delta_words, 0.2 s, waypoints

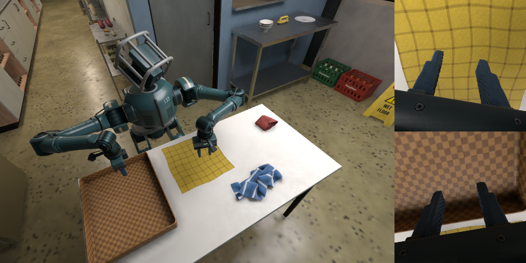R -371 739 473, -1 100 1, -49 -2 87, 42. L 9 775 580, -1 100 0, -98 -1 -21, 44. Base. Camera 1700, -3 72 69, 100 4 0

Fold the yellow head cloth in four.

R right 8 down 4 away 3 L right 2 down 2 away 3 cw 2
